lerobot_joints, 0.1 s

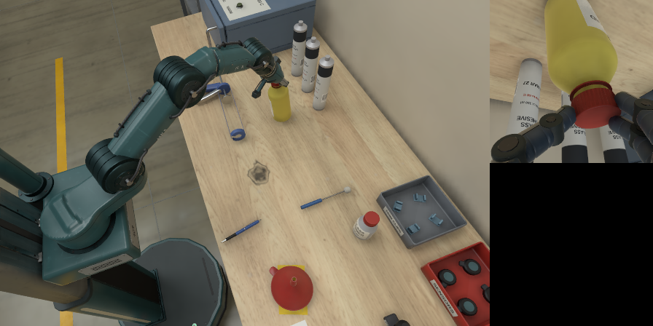R joints -24 1 57 57 10 36 -105, 687 292 1067, 43 29 -85, -52 85 2, 26, tips 0 -3 120, 10 39 123, -10 35 121. Torso joints 802. Camera 390 -387 1784, 10 51 -85, 94 -33 -8
{"j1.pos": -23.6, "j2.pos": 0.8, "j3.pos": 56.8, "j4.pos": 57.1, "j5.pos": 9.8, "j6.pos": 35.6, "j7.pos": -104.9, "grip.pos": 24, "thumb_x.pos": 0.0, "thumb_y.pos": -2.9, "thumb_z.pos": 120.5, "index_x.pos": 9.7, "index_y.pos": 39.2, "index_z.pos": 123.4, "middle_x.pos": -9.7, "middle_y.pos": 35.4, "middle_z.pos": 120.8, "t1.pos": 802.2}

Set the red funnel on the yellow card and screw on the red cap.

{"j1.pos": -33.6, "j2.pos": 8.8, "j3.pos": 59.0, "j4.pos": 54.9, "j5.pos": -9.8, "j6.pos": 36.6, "j7.pos": -72.2, "grip.pos": 9, "thumb_x.pos": 0.0, "thumb_y.pos": 24.0, "thumb_z.pos": 98.6, "index_x.pos": 9.7, "index_y.pos": 9.8, "index_z.pos": 117.9, "middle_x.pos": -9.7, "middle_y.pos": 3.9, "middle_z.pos": 115.3, "t1.pos": 801.3}
